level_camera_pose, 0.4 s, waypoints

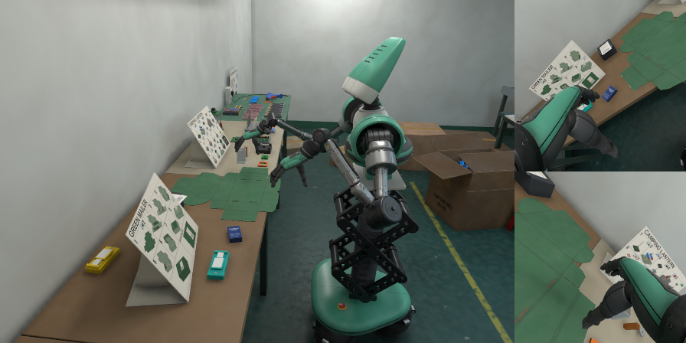R -57 686 1777, -14 98 10, -99 -15 2, 96, tips 15 -12 123, 21 106 124, 4 106 125, -13 107 122, -28 104 102. L 119 579 1170, 0 100 0, 99 0 -14, 96, tips 15 12 123, 21 -106 124, 4 -106 125, -13 -107 122, -28 -104 102. Base. Camera 824, 0 41 91, 100 0 0
R486672694486598510401485502096t500500500i500500500m500500500r500500500l500500500 L530645543500600500599500486096t500500500i500500500m500500500r500500500l500500500 B500500500

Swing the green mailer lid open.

R495673698504600499401505513096
